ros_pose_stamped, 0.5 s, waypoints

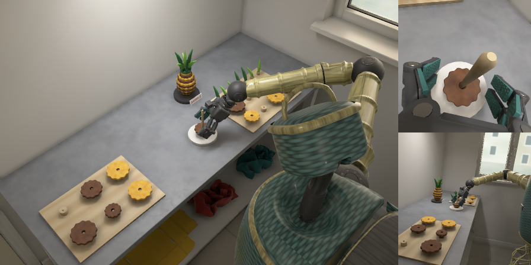R 702 -243 839, 35 54 -76, 82 -57 -3, 98. Base. Camera -132 499 1997, 51 -45 -73, -66 -75 -1
pose: {position: {x: 0.7020, y: -0.2433, z: 0.8390}, orientation: {x: -0.834, y: -0.432, z: -0.298, w: 0.171}}
gripper: {position: 0.0978}
base: {forward: 0.0000, left: 0.0000, turn_left: 0.000}

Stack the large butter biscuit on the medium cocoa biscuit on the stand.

pose: {position: {x: 0.6997, y: -0.2556, z: 0.8763}, orientation: {x: -0.835, y: -0.428, z: -0.300, w: 0.170}}
